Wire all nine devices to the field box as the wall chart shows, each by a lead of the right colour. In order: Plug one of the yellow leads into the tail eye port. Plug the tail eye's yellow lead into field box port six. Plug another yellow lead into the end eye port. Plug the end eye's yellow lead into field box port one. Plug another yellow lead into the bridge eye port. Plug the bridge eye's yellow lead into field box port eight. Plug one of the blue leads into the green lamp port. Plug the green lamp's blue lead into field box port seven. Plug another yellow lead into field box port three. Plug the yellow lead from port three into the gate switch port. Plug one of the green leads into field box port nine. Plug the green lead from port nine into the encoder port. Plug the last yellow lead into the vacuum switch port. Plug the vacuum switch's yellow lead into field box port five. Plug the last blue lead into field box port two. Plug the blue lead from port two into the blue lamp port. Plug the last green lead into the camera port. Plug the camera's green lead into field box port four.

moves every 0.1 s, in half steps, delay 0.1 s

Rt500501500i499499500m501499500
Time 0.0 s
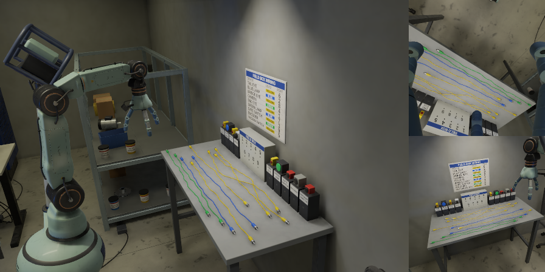C522 R428626598499600500458500591142t500418647i571541647m429541647e360575546

Rt500503500i495497501m505497501
Rt500521506i479488506m521488506
Rt500524506i479488505m521488505
Rt500522505i479488504m521488504
Rt500513501i479488501m521488501
Rt500508499i479488499m521488499
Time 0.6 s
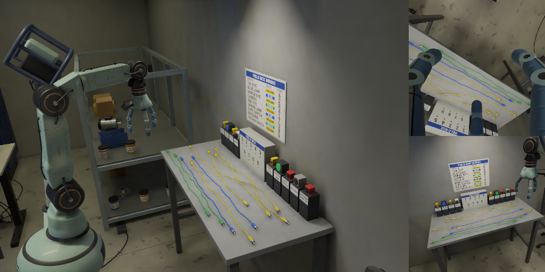C522 R428626598500600500458500591094t500444653i547527652m453527652e360575546

Rt500507499i479488498m521488498
Rt500509498i482490497m518490497
Rt500512497i484491497m516491497
Rt500512496i485491497m515491497
Rt500509496i488493497m512493497
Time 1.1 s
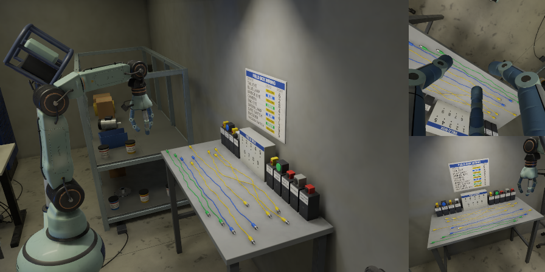C522 R428626598500600500458500591040t500459650i519511649m481511649e360575546

hold
hold
Ri498499499m502499499 B502501500
B508504501
B516508501
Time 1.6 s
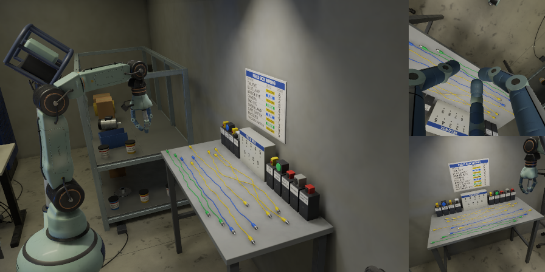C522 R428625598500600500458500591020t500466647i509505647m491505647e361575547

B525513502
B533517502
B540521503
B546523503
B551526504
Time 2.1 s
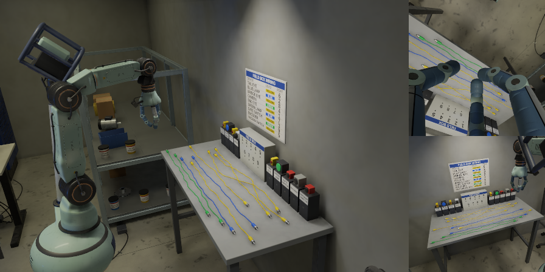C522 R439625614500600500457500590020t500466647i509505647m491505647e374575563

B554528504
B557530504
B560531504
B561531504
B562532505
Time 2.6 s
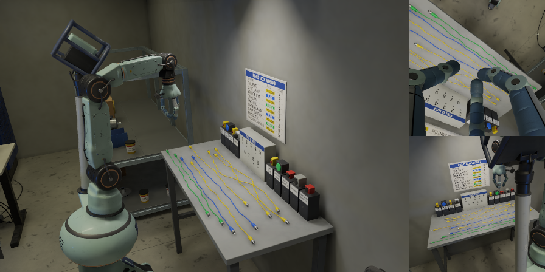C522 R459626643500600500456500590020t500466647i509505647m491505647e395575592

B560531505
B558530504
B555529503
B551527503
B545523504
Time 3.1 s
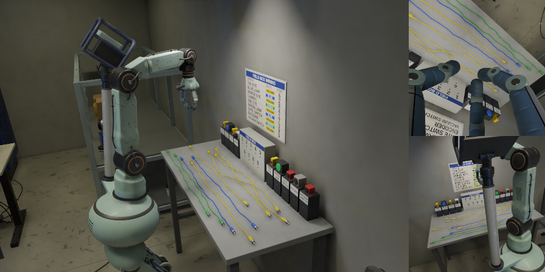C522 R480626673499600500455500589020t500466647i509505647m491505647e416575620

B539520503
B533517502
B525513502
B517508502
B509504501
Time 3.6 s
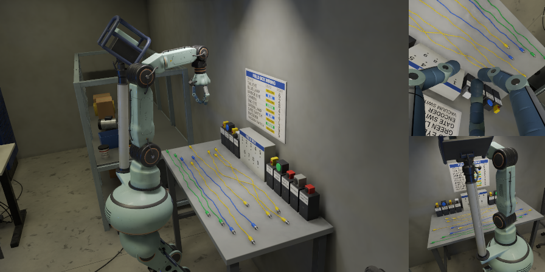C522 R492626691499600499454500589020t500466647i509505647m491505647e427575635

hold
hold
hold
hold
hold
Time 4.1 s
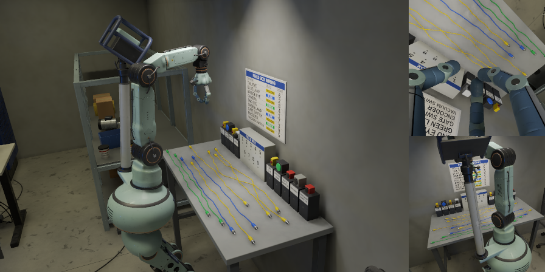C522 R492625691500600500454500589020t500466647i509505647m491505647e427575636

R500504500
R498516499e500516500
R498530499e502534501
R498542499e502546501
R498548499500500500500e500546500
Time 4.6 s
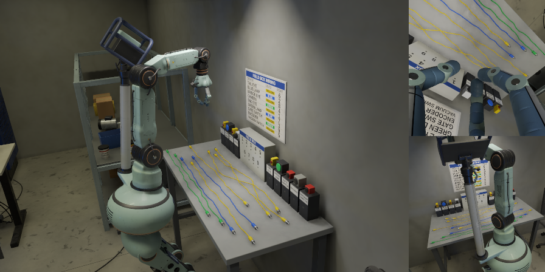C522 R492631691499600499454500589020t500466647i509505647m491505647e427581636

R502550501e500544500
R502544501e500542500
R500538500e500540500
R500538500e500540500
R500542500e500540500
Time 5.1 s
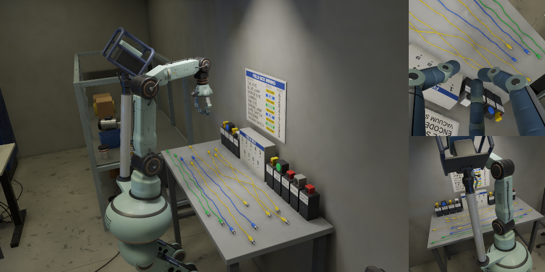C522 R492643691499600499454500589020t500466647i509505647m491505647e427592636

R502540501e500540500
R502542501e501540498
R500540500e501538498
R500540500e499538497
R500532500e501538498
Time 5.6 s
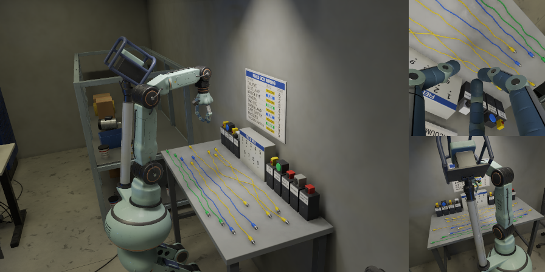C522 R492654692499600499454500589020t500466647i509505647m491505647e427603635

R500518500e501532498
R498504499
hold
hold
hold
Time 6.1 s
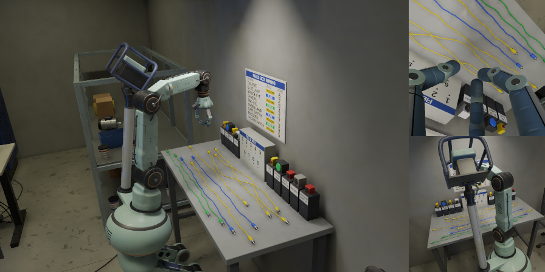C522 R492657691499600499454500589020t500466647i509505647m491505647e428607635

hold
E494505
E475520
E453538
E443546
E453537
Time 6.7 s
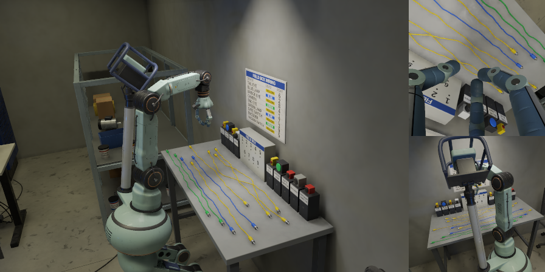C522 R492657692499600499454500589020t500466647i509505647m491505647e428607635

hold
hold
hold
hold
hold
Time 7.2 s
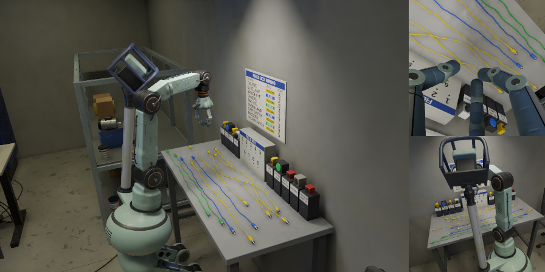C522 R492657692499600499454500589020t500466647i509505647m491505647e428607635

hold
R500510514502492498500
R500522532502484498500
R499532552505474497500
R501540565505468497500
R499544568506466497500
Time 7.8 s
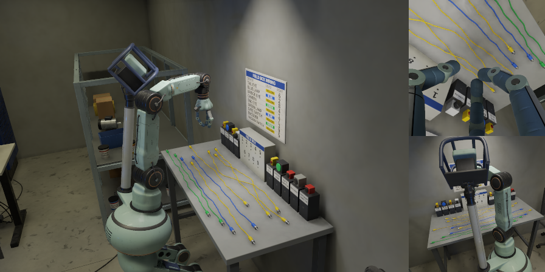C522 R492664702501600502439499579020t500466647i509505647m491505647e431607638

R498546574506464497500
R498544572506464497500
R500544573507464495500
R500546573509464495500
R498546572508466497500
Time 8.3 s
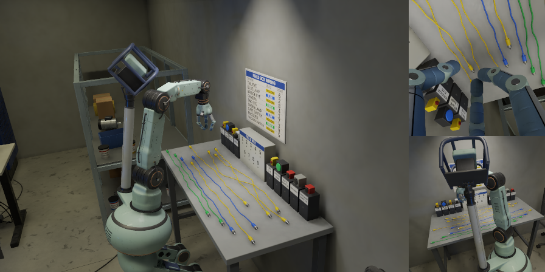C522 R492676722503600508416498554020t500466647i509505647m491505647e438610647

R498544570506466497500
R500546573507464495500
R500548571507462495500
R499548566506464497500
R499554564506464497500
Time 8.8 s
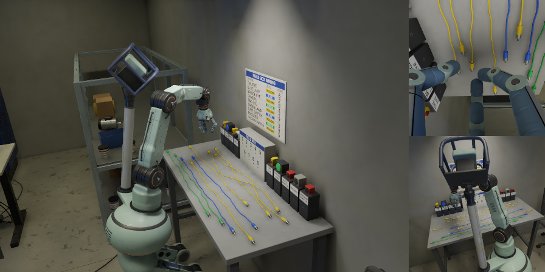C522 R492689741502599514403499522020t500466647i509505647m491505647e445614659

R500558561508464497500
R501560555509464495500
R501564551507464495500
R500570546507464495500
R500574542506464497500
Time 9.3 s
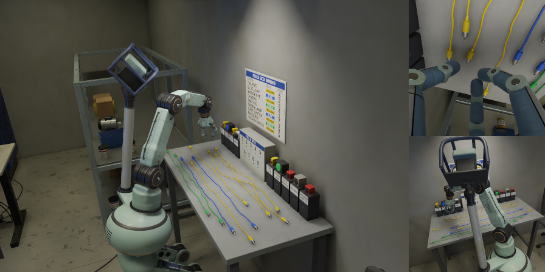C522 R491706756500598520401502488020t500466647i509505647m491505647e450621671

R501572536506466497500
R501570534507468495500
R500556526506474497500
R500540518504482499500
R501520510502492498500
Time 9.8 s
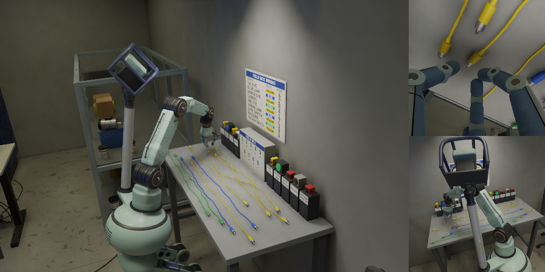C522 R491723764496597524408506462020t500466647i509505647m491505647e455628679

hold
hold
hold
R497516494500498500500
R491534489500496502500
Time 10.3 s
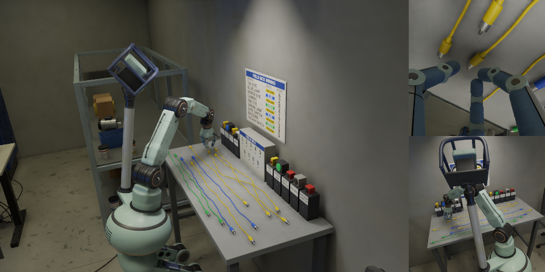C522 R491725764497597524408506461020t500466647i509505647m491505647e455628680

R493542491500496502500
R495544493
R497538495
R498528498
R500516500
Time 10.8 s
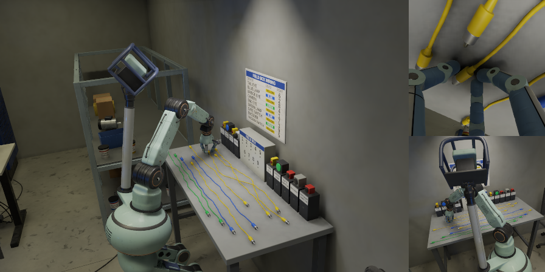C522 R490734762495597524409506459018t500466647i506503644m491505646e456630681

Ri505503504
Ri509505506
Ri510506506m501501501
R500514502t500505500i499499502m504498500
R500514502
Rt500505500m505498500
Rt500505500m505498500
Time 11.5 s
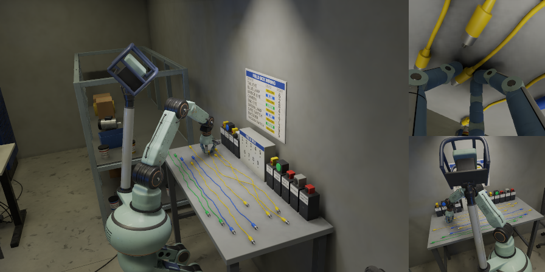C522 R489734762495597524409506459012t500471647i504501645m492504647e456630681

Rt500505500i500501501
Rt500505500
Rt500506498i494498497m509495495
Rt500517492i479489485m524487483
Rt500528485i468483470m535480467
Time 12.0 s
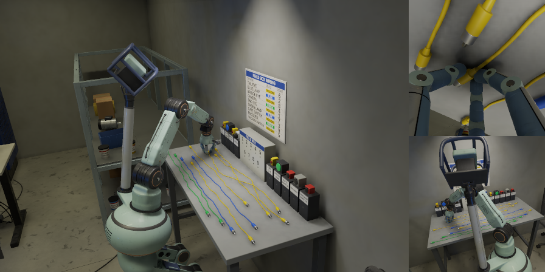C522 R489734763495597524409506459007t500477646i504501645m493502647e456630681

Rt500529482i466481464m538480462
Rt500529483i466481464
hold
Ri466481465
hold
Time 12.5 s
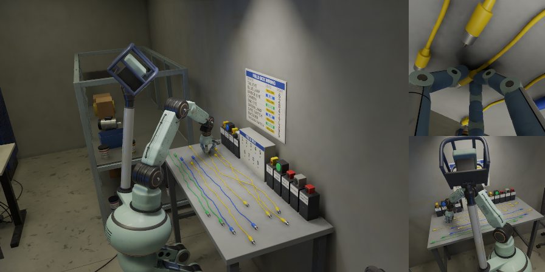C522 R489734763495597524409506459005t500479645i503501645m493502646e456630681

hold
hold
R502492500
R500468500
R495446503t500525486i468482469m536481467
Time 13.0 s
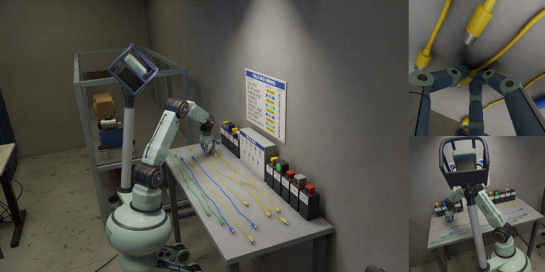C522 R490731763495597524409505459005t500479645i503501645m493502646e456629680

R491440507500502500500t500520490i474486477m530485475
R488456511502514502500t500519490i474486478m529485476
R488470513503526505500
R488478515503534506500
R485480518503536506500
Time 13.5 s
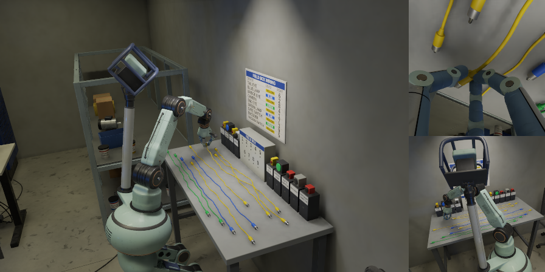C522 R487720766497596526403503476005t500478645i503501645m493502647e452626678

R483482520503536506500
R481482520503536506500
R483482520503536506500
R485484522503534506500
R487490522503534505500
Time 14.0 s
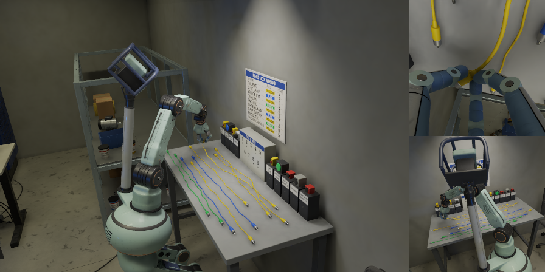C522 R482715771501596529400498509005t500478645i503501645m493502647e450625678

R491494521503536505500
R493494521505536507500
R497498522505536507500
R501502524503536506500
R503506525503536506500
